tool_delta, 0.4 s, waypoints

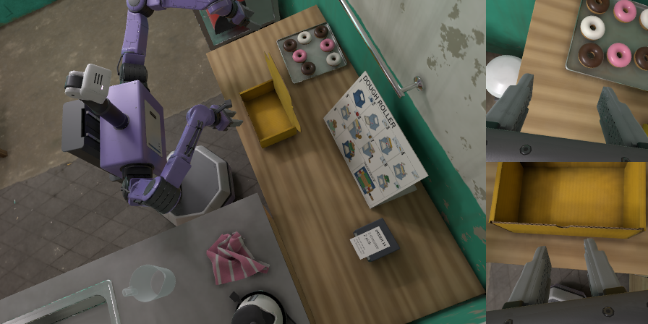R -263 1262 598, 47 83 31, 56 -1 -83, 40. L -179 1221 1027, 57 80 18, 36 -5 -93, 74. Base. Camera 1410, -17 94 31, 98 18 0

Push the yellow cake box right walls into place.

R498493521495492509500 L500479519510492496500
